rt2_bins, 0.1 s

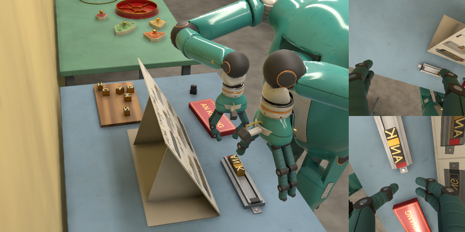R 358 9 81, 0 0 -100, 88 -48 0, 33, tips 0 -25 146, 12 25 147, -12 24 147. L 516 323 255, 0 0 -100, 0 -100 0, 126, tips 0 75 145, 12 -74 147, -12 -74 147. Base. Camera 1024 789 836, -43 -70 -57, -86 50 3

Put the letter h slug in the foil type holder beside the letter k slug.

0 124 106 129 128 128 114 189 128 128 128 128 128 128 128 128 128 128 128 128 128 128 128 0 128 128 128 128 128 128 128 128 128 128 128 128
